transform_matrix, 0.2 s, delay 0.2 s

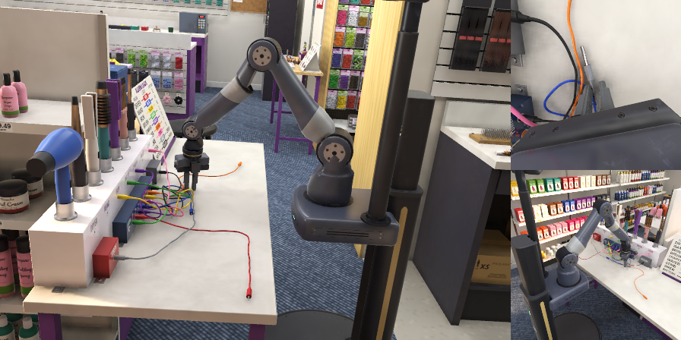R 529 -107 16, 5 -9 -99, -91 -43 0, 15. Base. Camera 350 1421 661, -3 -94 -35, -100 0 7
matrix: 0.423 -0.905 0.048 0.529 -0.900 -0.425 -0.092 -0.107 0.103 -0.004 -0.995 0.016; gripper: 0.015
base: 0.000 0.000 0.000

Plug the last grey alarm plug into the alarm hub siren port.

matrix: 0.400 -0.904 0.149 0.529 -0.851 -0.427 -0.306 -0.106 0.341 -0.004 -0.940 0.016
